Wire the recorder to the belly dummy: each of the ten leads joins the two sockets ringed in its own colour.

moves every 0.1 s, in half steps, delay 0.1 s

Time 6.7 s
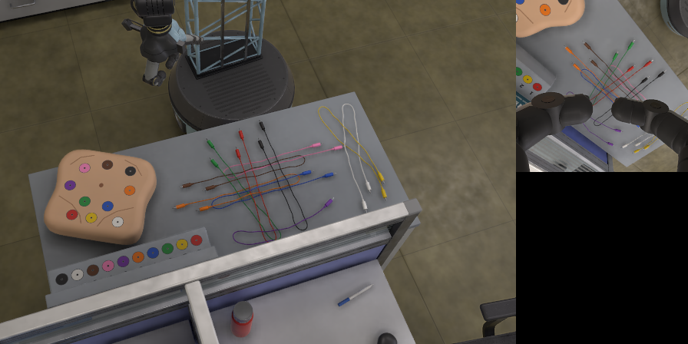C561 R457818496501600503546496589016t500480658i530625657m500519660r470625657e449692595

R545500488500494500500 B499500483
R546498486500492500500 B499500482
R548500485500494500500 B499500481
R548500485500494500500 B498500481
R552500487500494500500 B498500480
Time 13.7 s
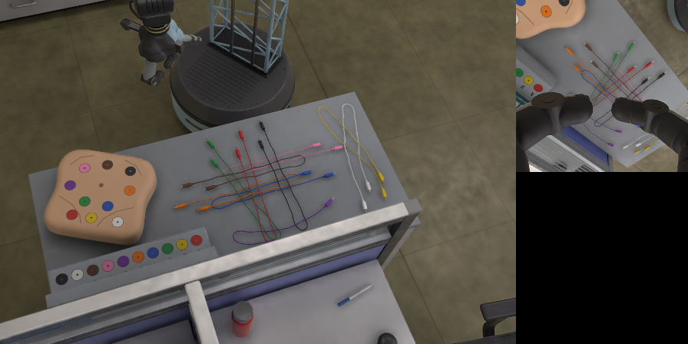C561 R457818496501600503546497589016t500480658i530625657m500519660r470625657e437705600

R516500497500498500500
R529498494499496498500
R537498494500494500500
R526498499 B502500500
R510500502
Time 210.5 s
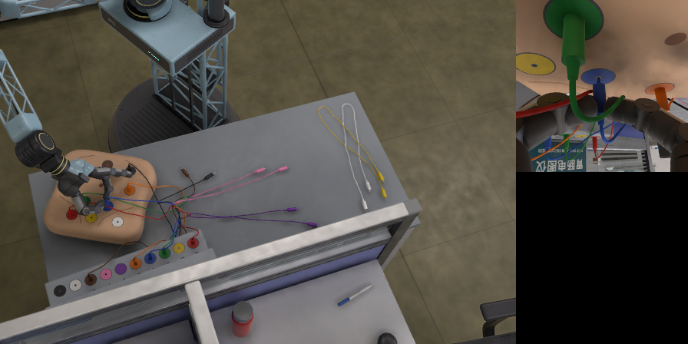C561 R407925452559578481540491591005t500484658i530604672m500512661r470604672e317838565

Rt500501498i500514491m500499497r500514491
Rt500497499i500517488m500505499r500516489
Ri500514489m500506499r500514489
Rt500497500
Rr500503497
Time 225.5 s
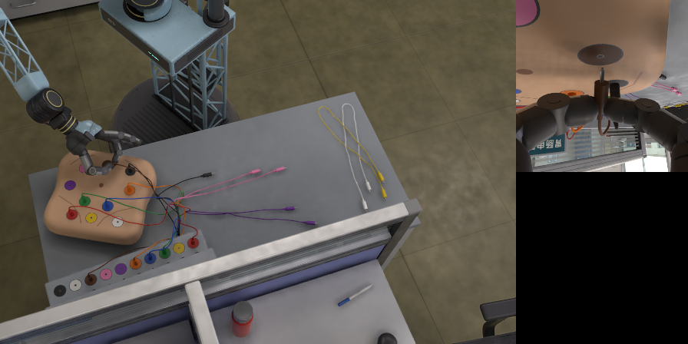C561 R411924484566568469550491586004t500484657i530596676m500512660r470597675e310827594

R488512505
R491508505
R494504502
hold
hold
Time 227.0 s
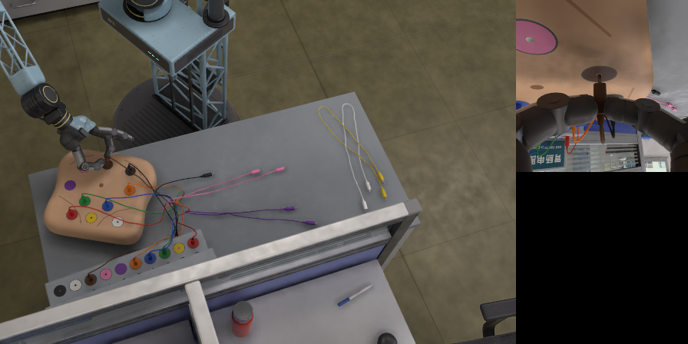C561 R404924488559576473550492586005t500484658i530595676m500512661r470595676e313815595

hold
hold
R497500503503498503500t500509495i500502499m500487493r500501499
R495502504504498505500t500514491i500505498m500479486r500504498
R497504503t500516490i500504499m500476484r500503498
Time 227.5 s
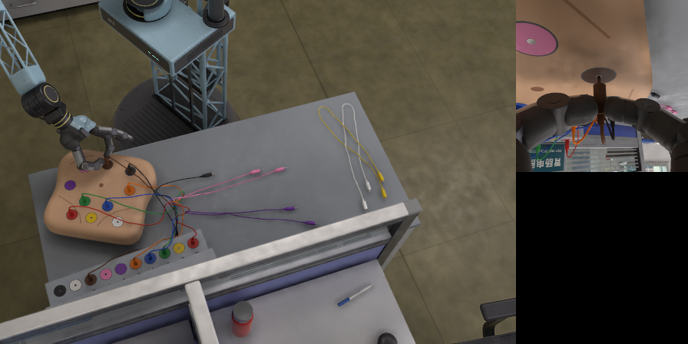C561 R403924489558578475549491586005t500484658i530596675m500512661r470596676e314813594

R500508503501500502500t500512493i500501500m500482489r500501500
Rt500504498i500498501m500493497r500498501
Rt500499500i500497501m500501500
hold
Rt500498500
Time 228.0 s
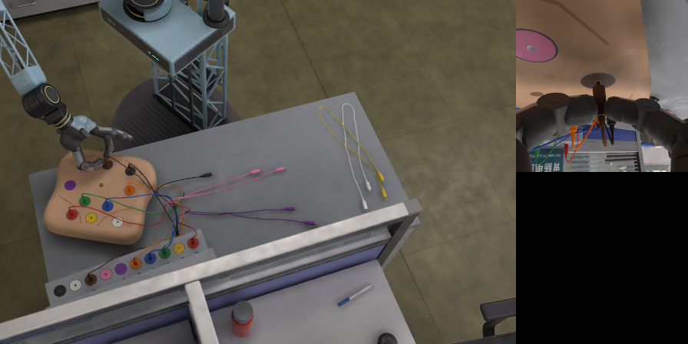C561 R403925489557578475550491586006t500483657i530595676m500513661r470596676e314813593

R500500500t500498500m500502500
Rt500496500i500510495m500505499r500509495
Rt500498500i500519489r500519489
Ri500520488r500520488
Ri500518488m500501500r500518488
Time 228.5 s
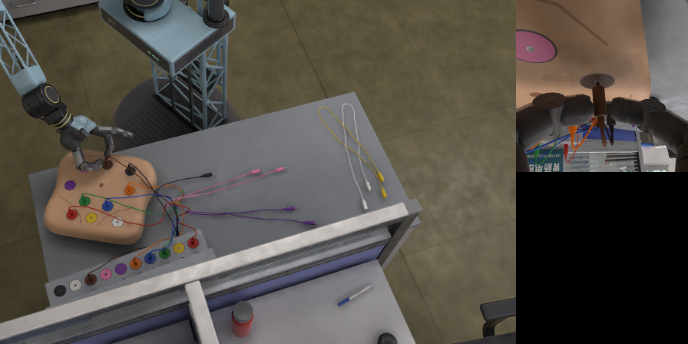C561 R403925489557578475549491586013t500481657i530611667m500517660r470611667e314813593

R502500499i500512491r500511491
R506502495i500508494r500508494
R511506491t500502500i500505496m500498500r500505496
R509506492t500505500m500495500
Rm500495500
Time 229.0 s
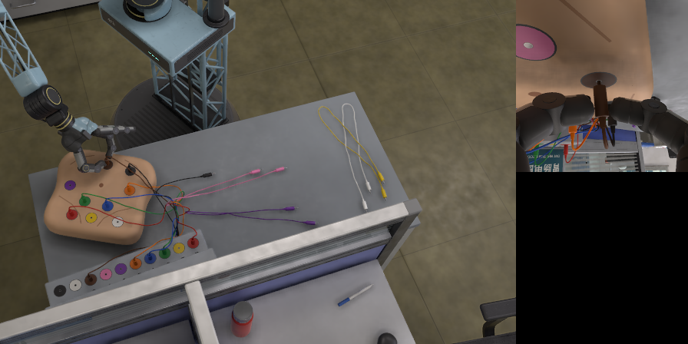C561 R405926488557578475549491586011t500482657i530624657m500516660r470625657e315813591

Rt500501500m500498500
Rt500505497i500497503m500490494r500498501
Rt500511493i500493506m500480487r500495504
Rt500516489i500493506m500473480r500492507
R498502501t500516489i500492506m500474482r500493506
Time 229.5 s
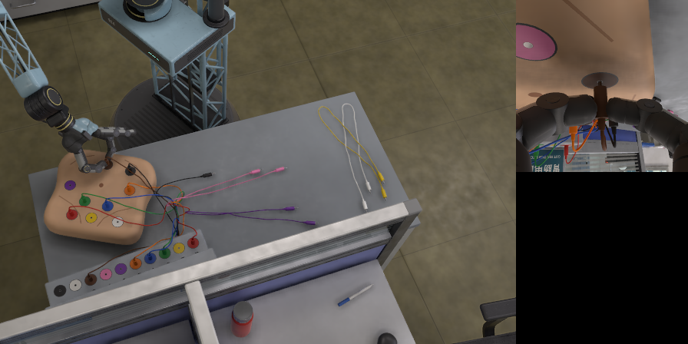C561 R405926487557578475550491586006t500483657i530619662m500512659r470617664e315813591

R500508503t500518489i500492506m500474483r500494504
R500512503i500492506r500494504
R500518503i500492505r500495503
R500520503i500492505r500493504
R500522503i500492505r500493504
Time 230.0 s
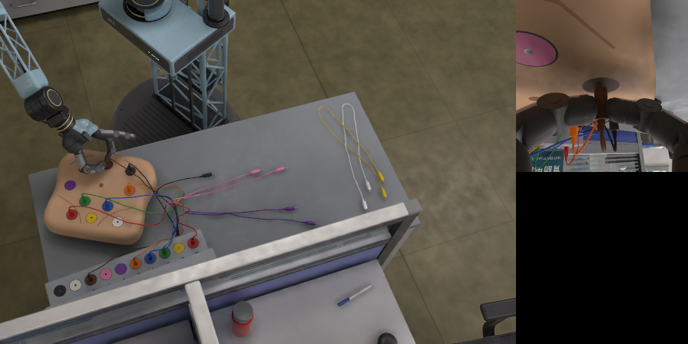C561 R404928488557578475549492586006t500484657i530607670m500513659r470608670e314814590

Ri500492505m500473482r500493504
R501516502r500494503
hold
Ri500499500r500496502
R501514502r500496502
R501510502i500499500
R501506502t500513493m500479488
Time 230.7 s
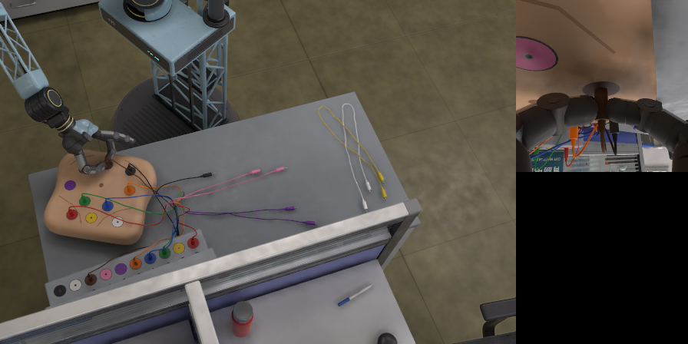C561 R404928488557578475549492587006t500484657i530599675m500513659r470596676e315814590

R501502502t500505498m500492497r500501499
R501498502t500499500i500501500m500499500r500502499
Rm500501500
Rt500499499
Rt500499499m500501499
Rt500497499i500499500m500502499
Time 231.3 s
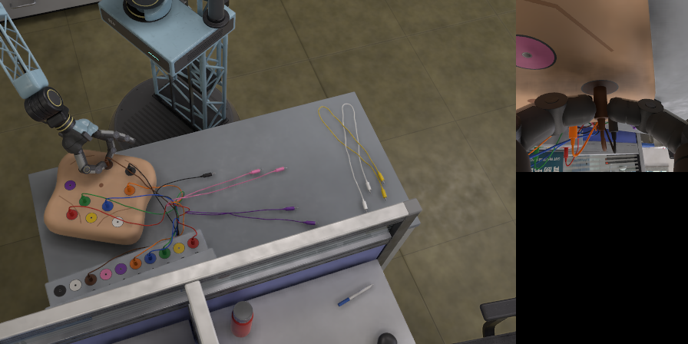C561 R404928488557578475549491586012t500481657i530599675m500516659r470598675e314814591

Rt500497500m500503500
Rm500502500
R498498501t500499501i500509495r500509495
R494486505i500516490m500501501r500516490
R488472508500502503500i500516490m500501501r500516490
R488458508505510509500i500515489r500516489e523434514
R492450507510520518500i500511491r500512491e547396499
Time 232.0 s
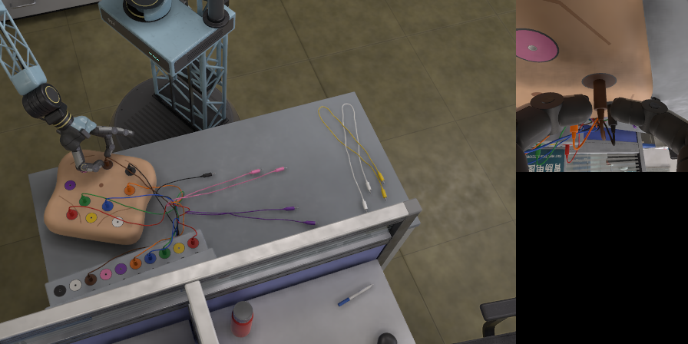C561 R402923489554580474552492585015t500479657i530616664m500518660r470616664e316808593

R497448505514526522500i500508493m500501500r500508493e563378488
R504454505515528524500i500505496e577376473
R510462502518528524500r500504497e585384461
R514466501520526523500e588398455
R521470500522528523500e587414448
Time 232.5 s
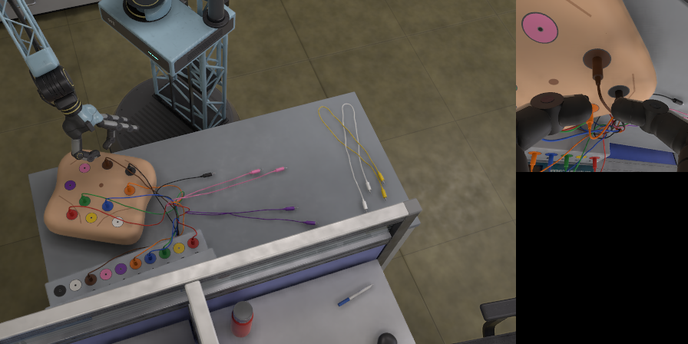C561 R403912490531592476572493569016t500479658i530625657m500518660r470623658e336779587

R536476498527534525500r500502498e586432431
R551484498528538526500e580454415
R566490496528542523500e569476406
R577494497528546518500e554502400
R588498495527550513500e543522397
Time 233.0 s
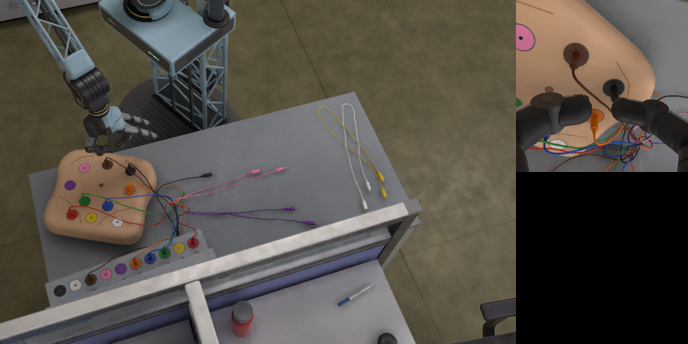C561 R416908490506600493592497539016t500479658i530624657m500518660r470625656e354768567

R604502495518556508500e555512408
R612504496508562503500e578488422
R612506498503566500500e593474436
R605512496500564500500e591478443
R598518497499562498500e589484447
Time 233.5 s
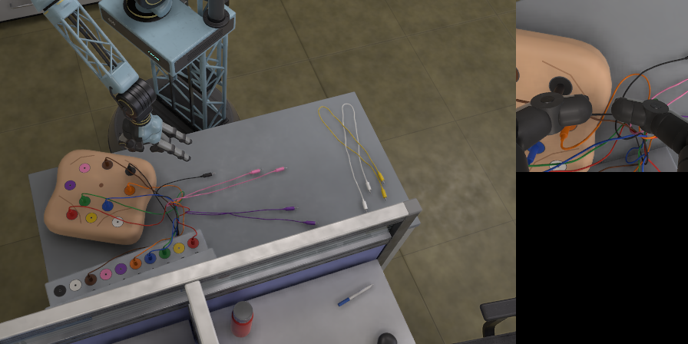C561 R440909490501600500600499491016t500479658i530624657m500518660r470625656e369767550

R592526497499560498500e586492450
R585532498499560498500
R578544499500558497500
R571556500500558497500
R564566500499556498500
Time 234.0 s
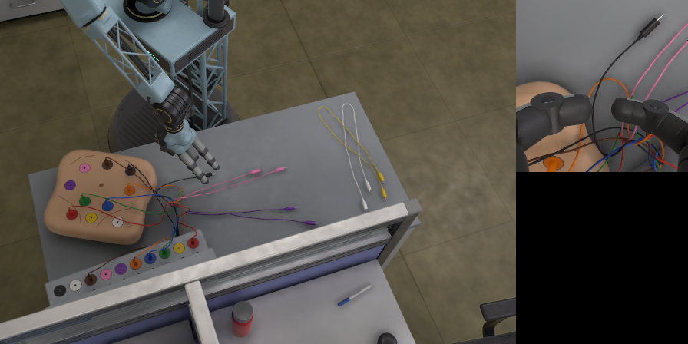C561 R464920489501600499578499438016t500479658i530624657m500518660r470625656e397767534

R557572499500556500500
R552576500500554500500e584530444
R545582501499554498500e582536448
R540578500497552500500e581534456
R525564502497542500500
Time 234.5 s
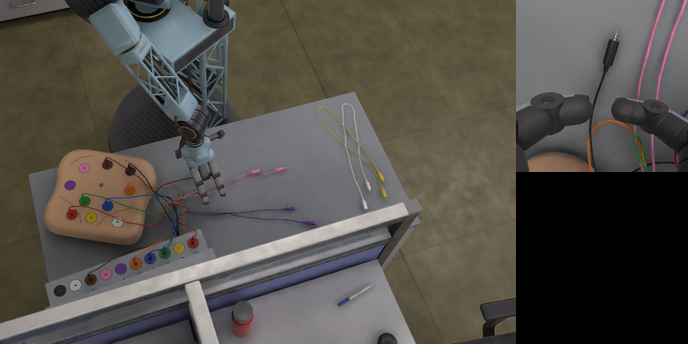C561 R477940489500600499540499408016t500479658i530624657m500518660r470625656e418775520

R510544502497528500500
R498524501499514498500
hold
hold
hold
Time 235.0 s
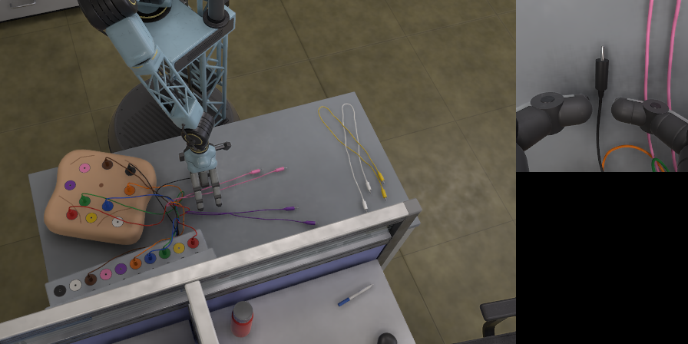C561 R478946489501600498527498404016t500479658i530624657m500518660r470625656e424778518

hold
hold
R507504502
R514510504
R517520504
R514524501
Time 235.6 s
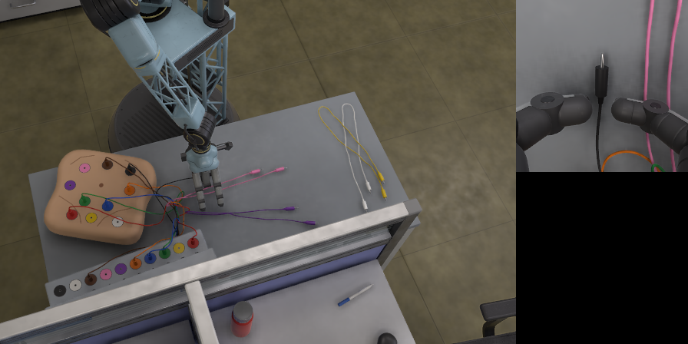C561 R481948490501600498527498404016t500479658i530624657m500518660r470625656e427779517

R507522502
R503516500
R500508500
R500504500
hold
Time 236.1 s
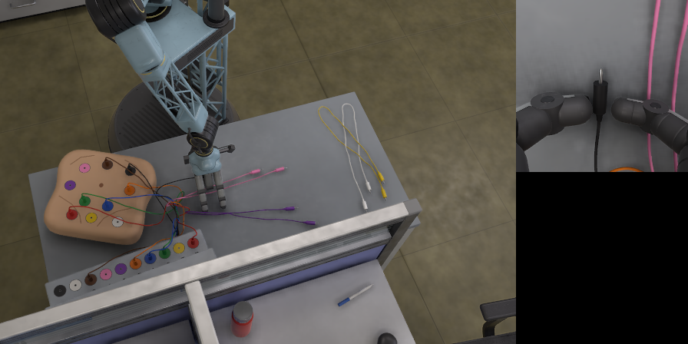C561 R481951490501600498527498404016t500479657i530624657m500518660r470625656e429781515

Rt500503501m500497500
Rt500504501m500495500
hold
Rt500504501m500495501
Rt500498500m500500501
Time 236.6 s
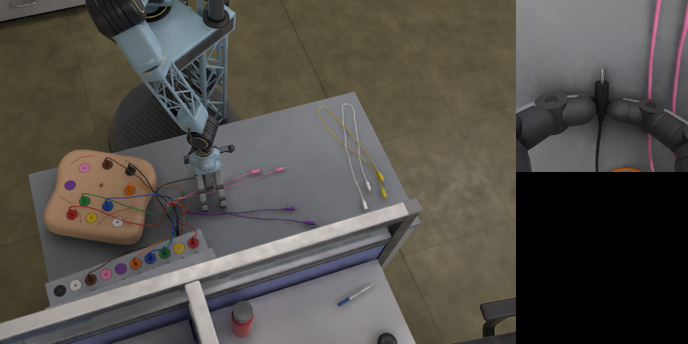C561 R482951490501600498527498404008t500483657i530624657m500514660r470625656e429781515

Rt500501499i500498502m500496498r500497503
Rt500504497i500494505m500491494r500493506
Rt500507496i500493506m500488493r500493506
Ri500492506r500492506
Rt500507497i500492506m500489495r500492506
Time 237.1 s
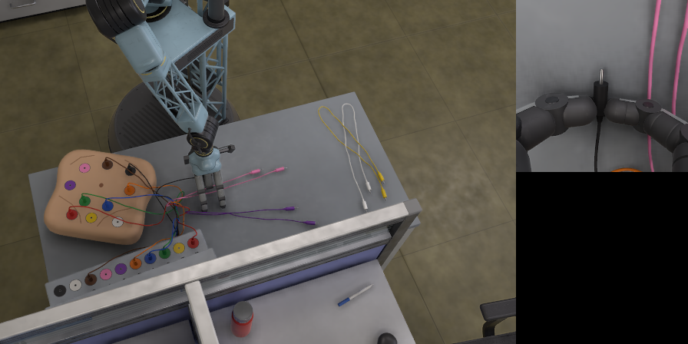C561 R482951490501600498527498404006t500483656i530619662m500512659r470620661e430781515

Ri500492506r500492506
Rt500507497i500492506r500492506
R498502504501500502500t500508497i500492506m500488494r500492506
R498502504
R498494504t500510495i500492505m500484491r500492505
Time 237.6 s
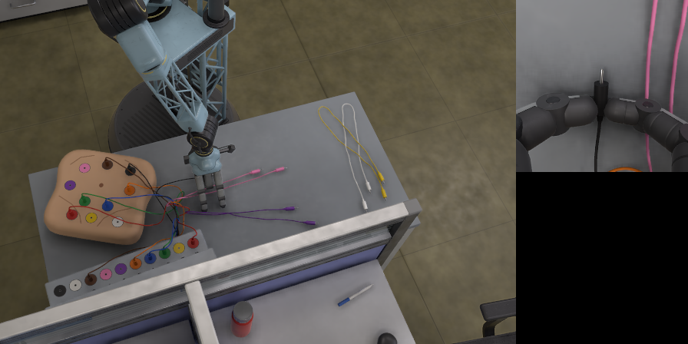C561 R482951489501600497527497404005t500484657i530615665m500512659r470615665e431780516

R498480504t500511495i500492505m500483490r500492505
R497458500t500511494i500492505m500482489r500492505
R498434494503498500500i500492505r500492505e456470525
R497418487501490502500i500492505r500492505e444464533
R496412480500478500500i500493504r500492505
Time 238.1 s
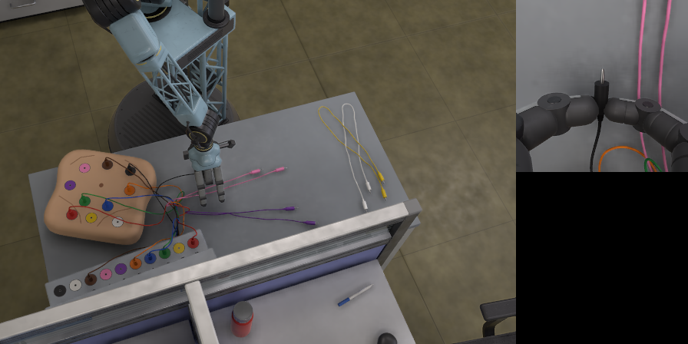C561 R481939489500600498530498405004t500485657i530603673m500512659r470603672e423774521

R494406468500466500500
R491392455502458499500
R479390442503452500500i500498501m500482490r500499500
R463400426501448502500e416500519
R444422411500446500500
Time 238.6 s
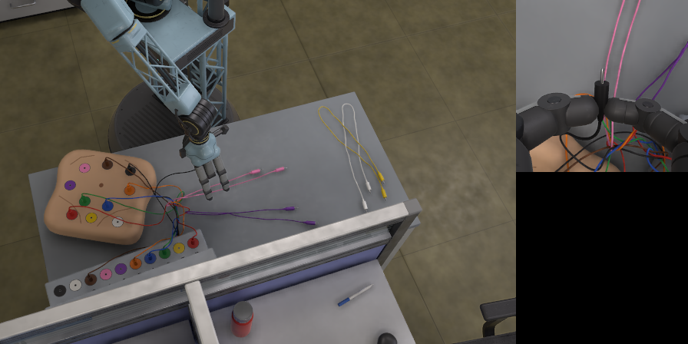C561 R477913476501600498563498422004t500485657i530599675m500512660r470598675e405768529

R429444400500446500500i500498500r500498500
R418464396500448500500
R414480394501450502500i500498501r500497501e428560478
R410490393500452500500
R409494394498452501500
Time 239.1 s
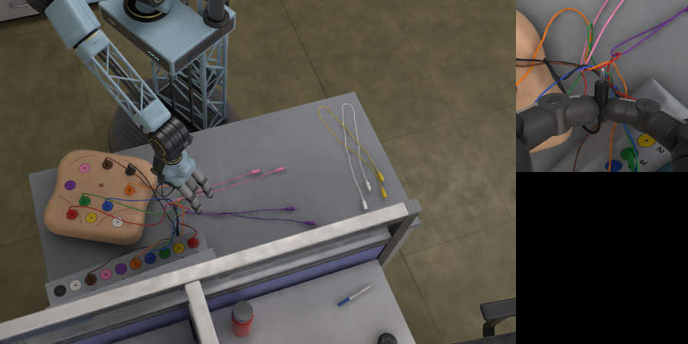C561 R458903450502600500591498458004t500485657i530596676m500512660r470595676e386781525

R408494397494452502500
R411496397487452503500e454552487
R407498398481454503500e449550493
R405500399477454501500
R405498402472452498500
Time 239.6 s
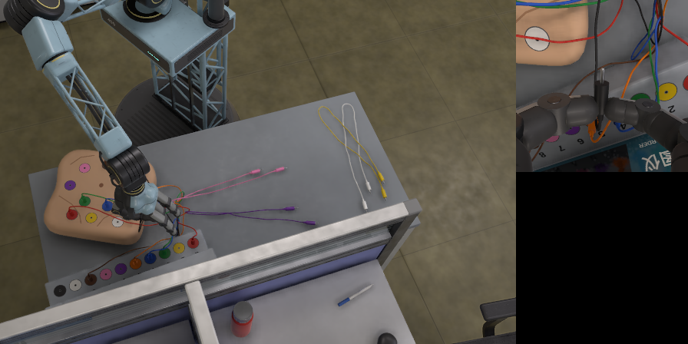C561 R437902426502600492600497494004t500485657i530596676m500512660r470595676e376792522

R405500402469452495500e430554513
R421502423474464494500e437550512
R458502460485482497500e465528509
R492500488e491504505
hold
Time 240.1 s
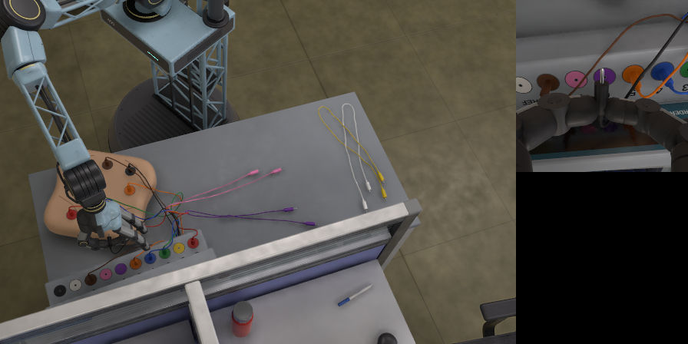C561 R420903408510597477597496525004t500485657i530596676m500512660r470595676e363804524

hold
hold
hold
R504500502
hold
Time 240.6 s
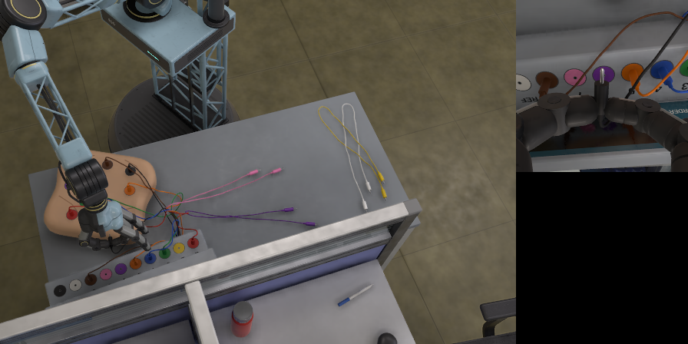C561 R420903408510597476597496524004t500485657i530596676m500512660r470595676e363803524

hold
hold
R460500463486480493500
R423502426474462488500
R397506412470458484500e418612512
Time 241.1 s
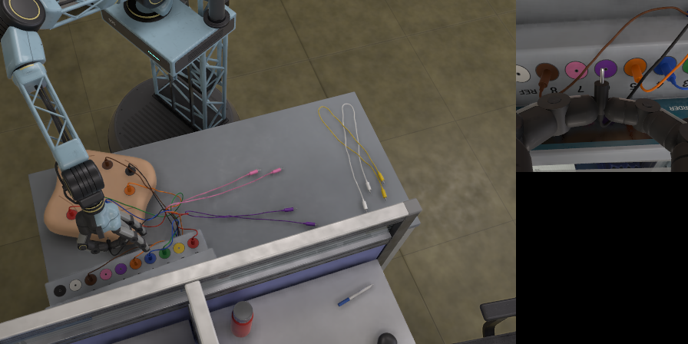C561 R414903401517594470593495537004t500485657i530596676m500512660r470595676e357810525

R410504417472460482500e431624506
R422502425473464481500e449624502
R423502429474466483500e472618489
R426504432477468483500e495616478
R440516443479468481500e512612468
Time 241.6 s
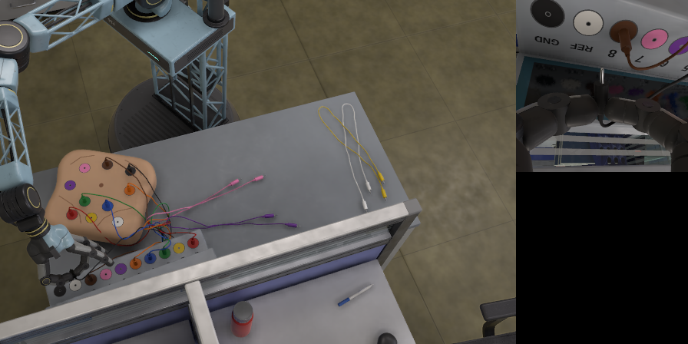C561 R394903382543582461575492566004t500485657i530596676m500512660r470595676e347840522

R458530457480468480500
R476544476483468480500
R499554496486472483500
R513560510492480488500
R510550512495488494500
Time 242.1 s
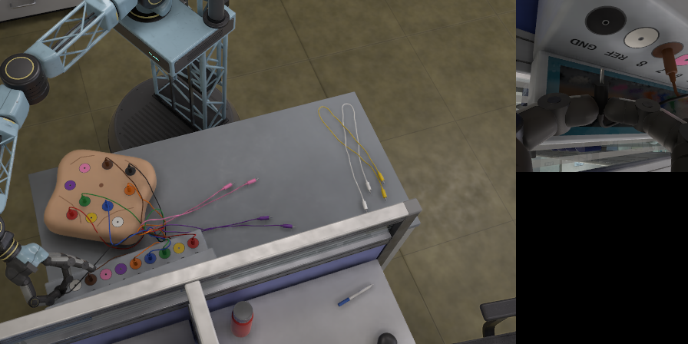C561 R390914377564569466554491584004t500485657i530596676m500512660r470595676e354861516

R501532507
hold
hold
hold
R500500500
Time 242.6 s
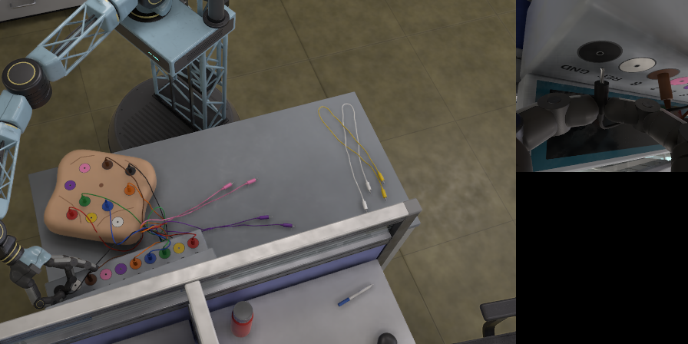C561 R390918378565568467552492585004t500485657i530596676m500512660r470595676e354864516

hold
R500502500
R496508501
R490514504
R488516505
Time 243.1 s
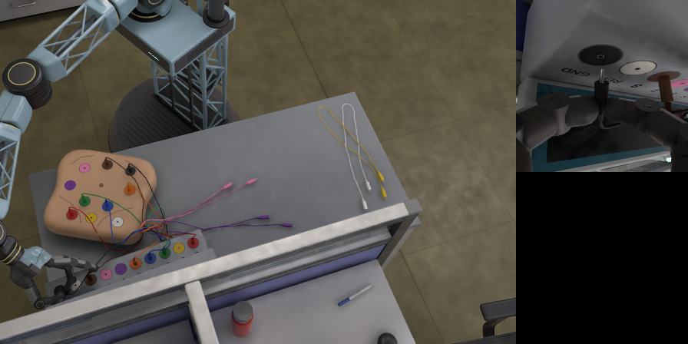C561 R390920378565568467552492585004t500485657i530596676m500512660r470595676e354865516

R491512505
R495508504
hold
R498502501500500500500
hold
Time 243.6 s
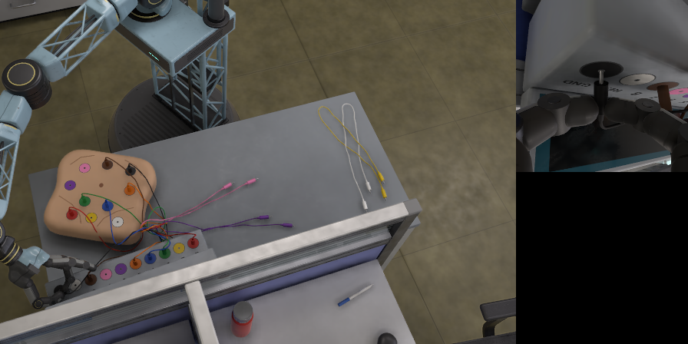C561 R388921379565568467552491585004t500485657i530596676m500512660r470595676e353866517

hold
R495500504t500509495m500484491
R492498507t500508496m500486492
R488496510m500487493
R484494512t500507496
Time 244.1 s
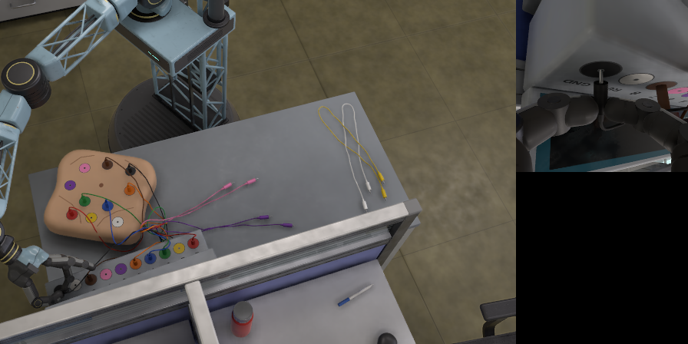C561 R388921380565568467552492585005t500484657i530596676m500512660r470595676e352865518

R482494513t500507496m500488493
R481496514501500502500m500488494
R482498513t500508496
R485500510t500508496m500489494
hold
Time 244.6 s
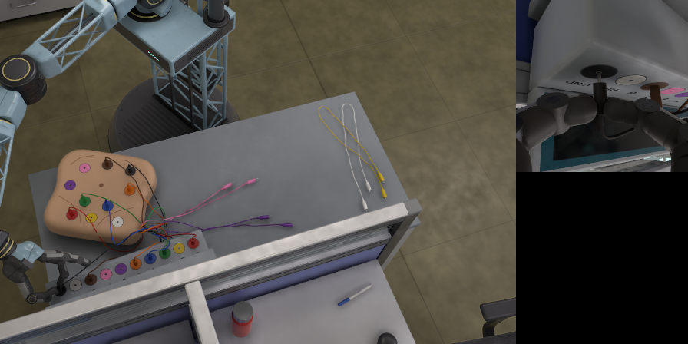C561 R384920382565569467552492585005t500483658i530596676m500512660r470595676e349864520

R495500504501500502500
hold
hold
R497506503t500509494i500500499m500486492r500501499
R495508504t500509495i500501499r500502499
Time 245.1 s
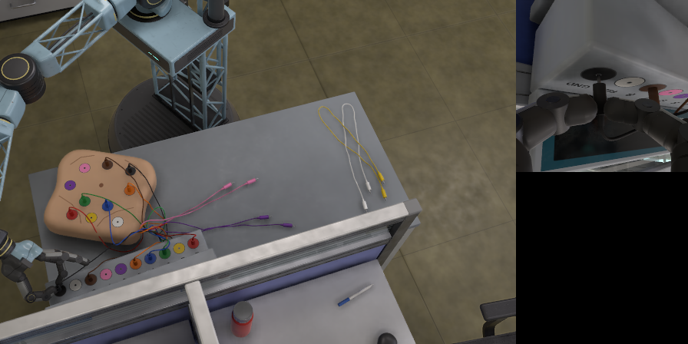C561 R383920383564569467552492585005t500483658i530596676m500512660r470595676e349864520

R497508503t500503499i500501500m500495498r500501500
Rt500499500m500501500r500499501
R501502502i500499501
Rt500498500
Rt500498500m500501500
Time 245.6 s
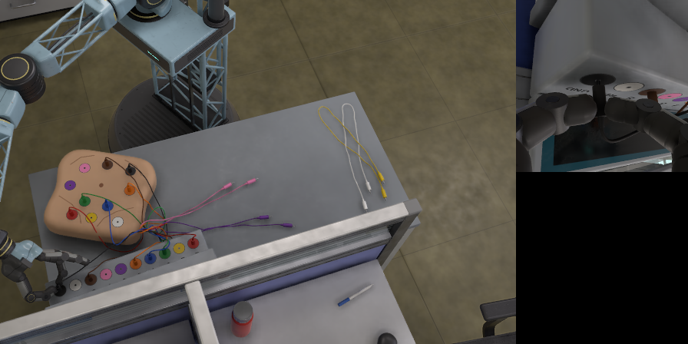C561 R383921383564569467552492585007t500483658i530596676m500513660r470595676e348865521

Rt500496500m500503500
Rt500498500m500503500
Ri500508496m500503500r500509496
Ri500516491m500502500r500517491
Rt500501500i500520487r500521487
R505500496i500518488r500519487
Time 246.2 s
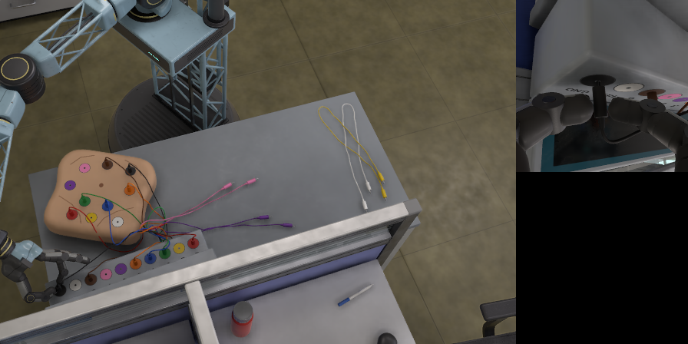C561 R383921383564569467552492585013t500480658i530607671m500516660r470606671e348865521

R509502492t500503500i500515488m500498500r500515488
R510502494t500506500m500495500
Rm500495500
Rt500500499m500499499
Rt500506495i500497502m500489493r500502498
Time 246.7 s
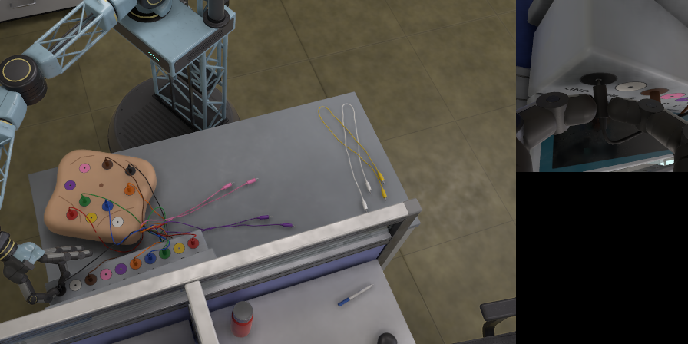C561 R384921382564569467552492585008t500483659i530624657m500515661r470620661e350865520

Rt500513491i500493506m500479486r500499501
R500500500t500518488i500492506m500473481r500495504
R498502501i500492506r500493505
R500508503t500519488i500492506m500474483r500492506e500510500
R500514503i500492505r500492505e502516499
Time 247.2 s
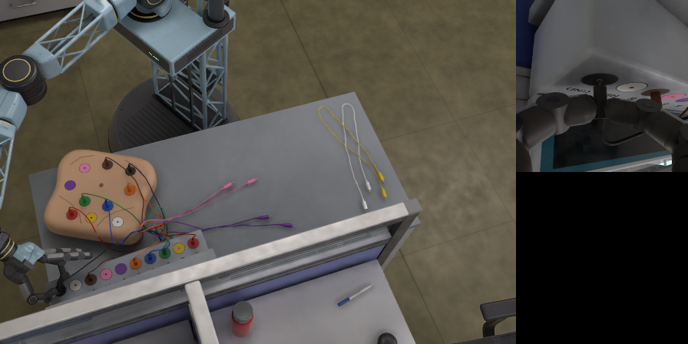C561 R384921382564569467552492585006t500483658i530615664m500512659r470614666e350865519

R500518503i500492505r500492505
R500522503i500492505
R501524502i500492505r500494504
R501520502i500492505r500494503
Ri500491504
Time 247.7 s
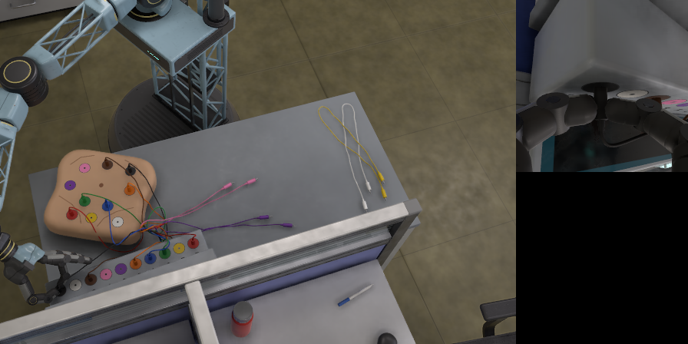C561 R384923382564569467552492585006t500484658i530603672m500512659r470604672e350867520

hold
Ri500495502m500473482r500497501
R501516502r500496502
R501512502
R501508502m500474483r500497501
R501504502t500514492i500508497m500480488r500506497
R501500502t500504497i500520489m500494497r500517490
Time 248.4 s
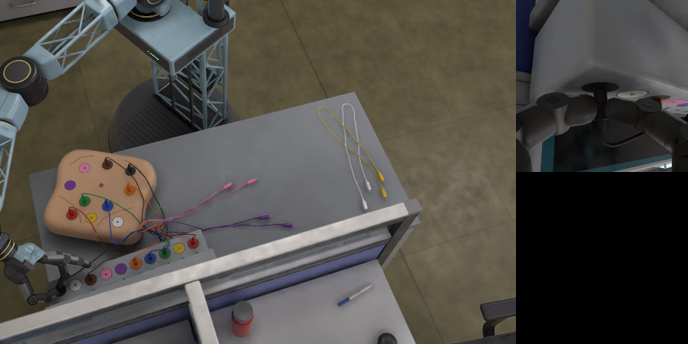C561 R384923382564569467552492585006t500483658i530595676m500512659r470596676e350867520

R501498502t500497500i500522487m500505501r500524485
Rt500496500i500518488m500507501r500520486
Rt500496500i500514489m500507501r500514489
Rt500496500i500508493m500504501
Rt500499500m500501500
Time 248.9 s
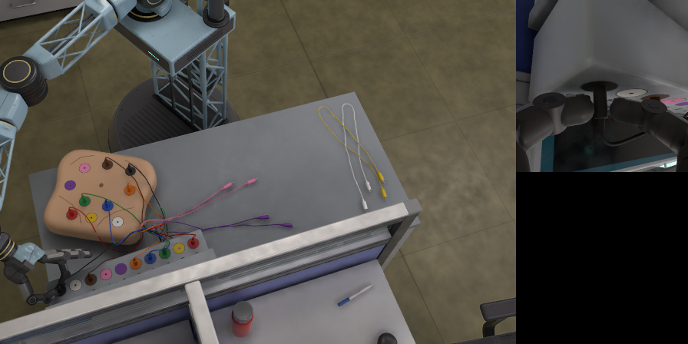C561 R384923382564569467552492585015t500480658i530621660m500518660r470621660e350866520

R500500500i500503497
R500498500m500499500
R495488504i500504496
R490472506501500502500
R482450500501500510500
